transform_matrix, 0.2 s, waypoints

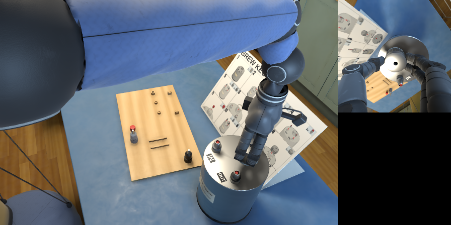R 946 -284 260, 0 0 -100, -65 -76 0, 50, tips 0 -36 176, 15 36 178, -15 36 178. Base. Camera 651 -658 845, 13 67 -73, 98 -19 0
matrix: 0.757 -0.653 -0.005 0.946 -0.653 -0.757 -0.002 -0.284 -0.002 0.005 -1.000 0.260; gripper: 0.050; thumb: 0.000 -0.036 0.176; index: 0.015 0.036 0.178; middle: -0.015 0.036 0.178
base: 0.000 0.000 0.000

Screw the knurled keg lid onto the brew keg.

matrix: 0.652 -0.758 -0.006 0.946 -0.758 -0.652 0.000 -0.284 -0.004 0.005 -1.000 0.259; gripper: 0.035; thumb: 0.000 -0.019 0.172; index: 0.015 0.022 0.175; middle: -0.015 0.022 0.175
